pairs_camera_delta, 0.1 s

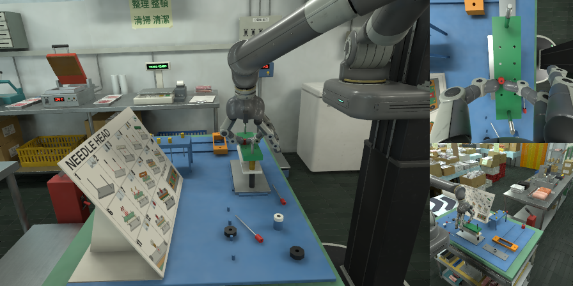R 97 -1 881, 6 78 62, 100 -2 -8, 6, tips 0 -16 157, 30 101 174, 0 13 160, -30 100 174. Base. Camera 458, -3 -94 -35

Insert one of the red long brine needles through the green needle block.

position x=+1 y=+0 z=+0 grip=-6 thumb thumb_x=+0 thumb_y=+2 thumb_z=-1 index index_x=+0 index_y=+6 index_z=-4 middle middle_x=+0 middle_y=-3 middle_z=-1 ring ring_x=+0 ring_y=+7 ring_z=-4
